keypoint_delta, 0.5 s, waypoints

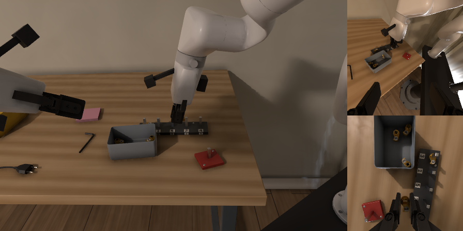R -9 383 654, -25 97 -3, -8 1 100, 17. L -199 212 402, 68 56 48, 69 -26 -67, 89. Camera 1278, -3 51 86, 100 5 0

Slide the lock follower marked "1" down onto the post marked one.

R450511558493500528501499495 L500500500499500500500500500
